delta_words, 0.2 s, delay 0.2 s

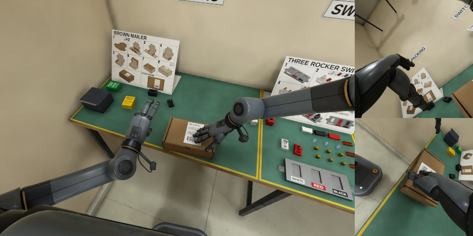R 180 606 336, 30 95 -11, -90 32 31, 48, tips 71 87 86, 33 144 96, 6 159 93, -22 147 93. L -100 502 399, 18 50 85, -21 86 -47, 96, tips 17 13 122, 29 -106 124, 6 -107 125, -13 -40 66. Base. Head 10 52. Camera 1514, 0 79 62, 100 0 0

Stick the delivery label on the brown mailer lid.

R left 8 up 16 near 12 tipnear 1 tipright 1 close 2t500501500i501502496m500495506r500500500 L down 1 away 2 tipaway 0t500500500i500499500m500500500r500500500 B500500500
